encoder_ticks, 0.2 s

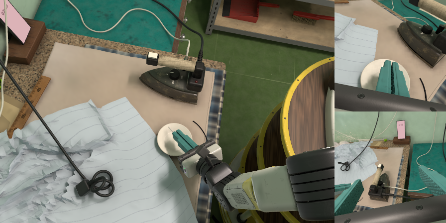R joints 49 -20 -2 135 62 56 72, 433 -302 422, 79 29 -54, 34 -94 -2, 110. L joints 26 48 7 129 112 48 -6, 579 92 68, 56 -66 -50, -76 -65 0, 2. Camera 626 524 1052, 0 -46 -89, -98 -17 9
2602,1819,2020,3585,2757,2689,2863,110,2345,2590,2124,3519,3318,2591,1979,2

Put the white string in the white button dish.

2603,1819,2020,3585,2756,2690,2863,110,2342,2630,2118,3503,3336,2601,1949,0
